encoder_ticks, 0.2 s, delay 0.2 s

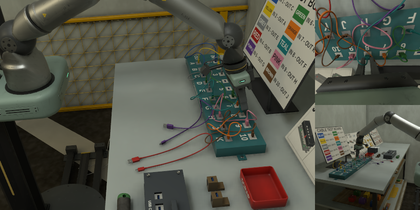R joints 11 56 -8 66 6 44 161, 728 -197 71, 23 -10 -97, 1 100 -10, 14. Torso joints 564. Camera 432 -1041 656, 3 83 -55, 100 -7 -5
2174,2686,1957,2802,2122,2546,3880,14,564

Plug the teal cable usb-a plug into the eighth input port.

2169,2728,1951,2716,2117,2644,3892,4,564
